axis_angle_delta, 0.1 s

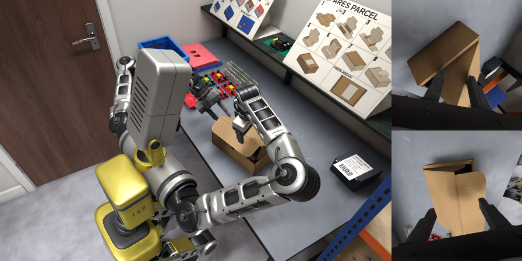R 386 -91 191, 27 11 -96, -94 -16 -29, 80. L 423 80 114, 30 -69 -66, 64 -37 67, 41. Base. Camera -149 -515 876, 41 57 -71, 80 -60 -3

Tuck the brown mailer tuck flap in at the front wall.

right position: -0.2 3.5 -0.7; rotation: -0.54 0.31 -0.78 6.7
left position: 0.0 0.0 -0.1; rotation: 0.84 0.43 -0.33 0.2; gripper: 4.1
base: 0.0 0.0 0.0
